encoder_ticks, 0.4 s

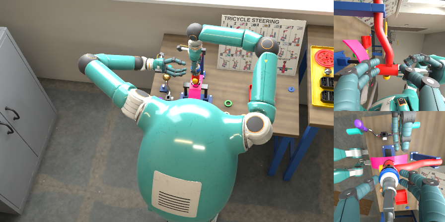R joints 132 29 -81 91 105 -87 84, 435 91 288, 0 -1 -100, 100 9 0, 43, tips 0 -31 146, 12 30 147, -12 29 147. L joints 76 84 -84 102 24 54 -140, 468 164 221, 14 -99 0, 0 0 100, 42, tips 0 30 146, 12 -29 146, -12 -29 146. Torso joints 366. Base. Camera -630 -194 1704, 48 21 -85, 29 -95 -7
3547,2379,1128,3080,3240,1062,3005,43,0,-31,146,12,30,147,-12,29,147,2911,3009,1089,3203,2323,2665,454,42,0,30,146,12,-29,146,-12,-29,146,366,0,0,2048

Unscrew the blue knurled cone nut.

3581,2385,1081,3082,3276,1103,3622,35,0,-26,146,12,25,147,-12,25,147,2911,3008,1089,3202,2323,2666,454,42,0,30,146,12,-29,146,-12,-29,146,367,0,0,2048
